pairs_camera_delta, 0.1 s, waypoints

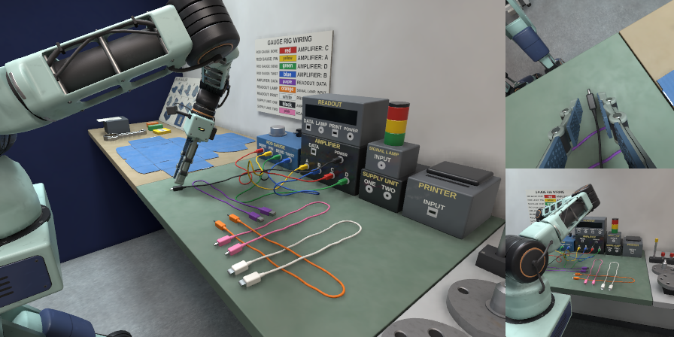R -210 18 852, -38 91 19, -33 -32 89, 28. Base. Camera 355, -3 -94 -35

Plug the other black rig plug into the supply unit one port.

position x=+1 y=+17 z=+8 rotation rx=+0.1 ry=+0.5 rz=+0.2 | base forward=+0 left=+0 turn_left=+0.0
